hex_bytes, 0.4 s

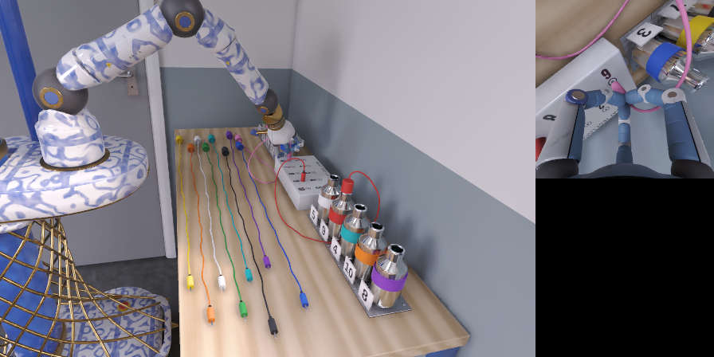R 104 466 1091, 37 80 47, 57 -60 57, 1, tips 0 -7 131, 9 4 133, -8 4 133. Base. Camera 559, 3 47 88, 100 -6 0

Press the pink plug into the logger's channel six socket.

7FA7AD878800800800FFF80080080080C8058137E8804812800800800
